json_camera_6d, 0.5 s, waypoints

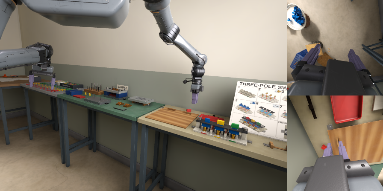R 358 43 1044, -4 98 19, -55 14 -82, 24. L -598 -56 879, -26 92 29, 89 11 44, 94. Base. Camera 334, 5 -98 -21
{"right": {"position": [0.358, 0.043, 1.044], "rotation": [0.832, 0.137, -0.537, -0.553, 0.137, -0.822], "gripper": 0.024}, "left": {"position": [-0.598, -0.056, 0.879], "rotation": [-0.371, -0.374, 0.850, 0.893, 0.108, 0.438], "gripper": 0.094}, "base": [0.000, 0.000, 0.000]}

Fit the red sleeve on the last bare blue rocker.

{"right": {"position": [0.357, 0.044, 1.052], "rotation": [0.831, 0.159, -0.533, -0.554, 0.142, -0.820], "gripper": 0.024}, "left": {"position": [-0.598, -0.056, 0.879], "rotation": [-0.371, -0.374, 0.850, 0.893, 0.108, 0.438], "gripper": 0.094}, "base": [0.000, 0.000, 0.000]}
